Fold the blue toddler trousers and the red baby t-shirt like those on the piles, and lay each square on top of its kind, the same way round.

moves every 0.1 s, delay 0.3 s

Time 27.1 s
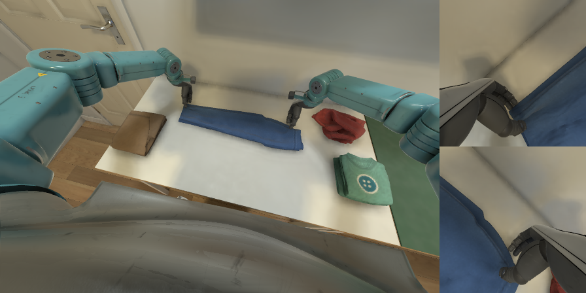C561 R578632353490591459522542588037t515521624i521573625m504573625e598552285 L459632382496595468488467406036t515479625i521428626m504427625e421551318 E512562

hold
hold
hold
L500499500
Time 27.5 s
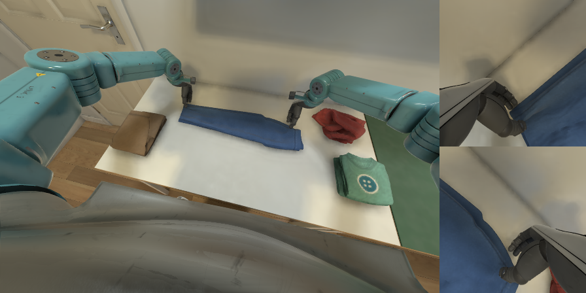C561 R578632353490591461522541589037t515521624i521573625m504573625e598551286 L459632383496595469488469406036t515479625i521428626m504427625e421551318 E512562

R500499500e503501500 Le497499501
Re506503500 L500499500e494501502
Re508504501 Le492503503
Re509504501 Le491505503
Re510506501 Le490506503
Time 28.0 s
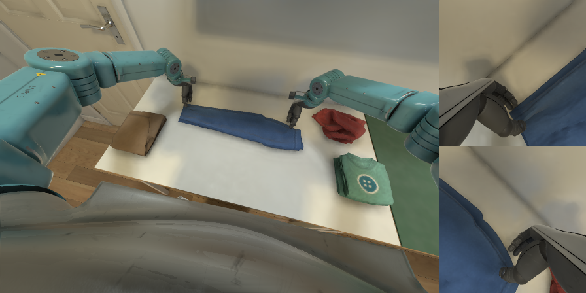C561 R578632353490591461522541589037t515521624i521573625m504573625e599551285 L460631383496595469488469406036t515479625i521428626m504427625e421550318 E512562

Re511507501 L500498500e489507503
Re511508501 Le489508503
R500499500e511509501 Le490509503
Re510510501 Le490510503
